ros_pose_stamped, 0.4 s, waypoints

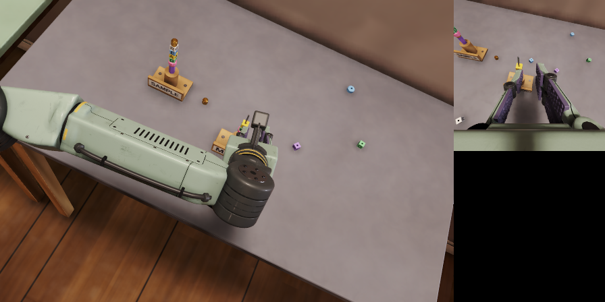R 666 -453 140, 71 -23 -66, -23 -97 9, 24. Camera 310 -288 818, 42 -15 -89, 2 -98 17
pose: {position: {x: 0.6664, y: -0.4532, z: 0.1400}, orientation: {x: 0.907, y: -0.086, z: 0.402, w: 0.088}}
gripper: {position: 0.0245}

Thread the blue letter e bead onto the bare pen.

pose: {position: {x: 0.6947, y: -0.5042, z: 0.1240}, orientation: {x: 0.897, y: 0.061, z: 0.436, w: 0.036}}
